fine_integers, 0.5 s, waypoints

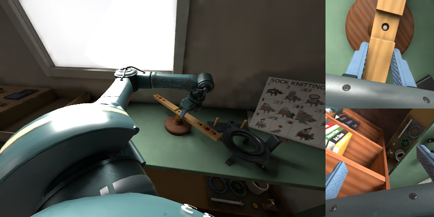R 399 -257 405, 0 0 -100, 0 100 0, 110. L 447 350 116, -1 33 -94, 100 0 0, 36. Base. Head 52 36. Camera 83 69 479, 49 64 -59, 79 -61 0
39855,-25685,40536,-1,-31413,5,11000,44746,34975,11644,-20328,-20390,-3415,3551,0,0,0,9116,6298

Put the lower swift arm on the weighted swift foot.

39840,-25703,40538,-2,-31414,1,11000,44744,34987,10946,-20313,-20369,-3452,69,3,2,0,9112,6297
